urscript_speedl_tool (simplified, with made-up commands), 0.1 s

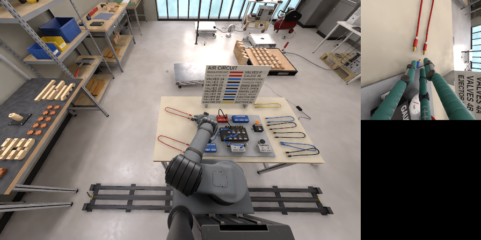R 148 940 630, -22 73 65, -55 -64 53, 24. Base. Head 0 57. Camera 967, 0 84 54, 100 0 0

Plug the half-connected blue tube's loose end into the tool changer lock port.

speedl(in_tool([0.002, -0.027, 0.020, 0.05, 0.03, -0.05]), a=5)
rq_move(206)
set_base([0.000, 0.000, 0.00])
set_head([0.00, 0.00])
